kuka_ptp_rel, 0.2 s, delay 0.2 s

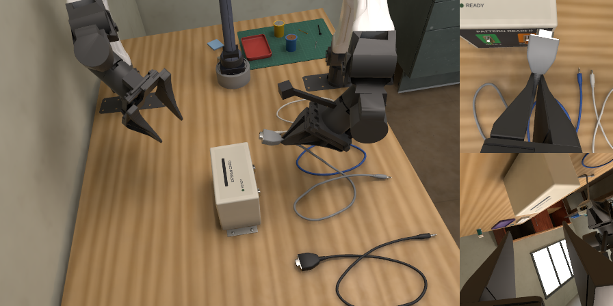R joints 15 -17 120 30 58 -15, 357 -137 174, 46 67 -59, -74 65 17, 62. L joints 10 17 95 65 54 93, 387 102 135, -6 -58 -81, -99 14 -3, 8. Camera 906 24 709, -65 -5 -76, 4 99 -10

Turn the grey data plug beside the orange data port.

R: PTP_REL {A1 3.48, A2 4.51, A3 -2.40, A4 -2.60, A5 -3.03, A6 -3.63}
R: GRIP(58.0)
L: PTP_REL {A1 0.91, A2 0.06, A3 0.60, A4 -0.48, A5 -3.12, A6 0.00}
L: GRIP(0.0)
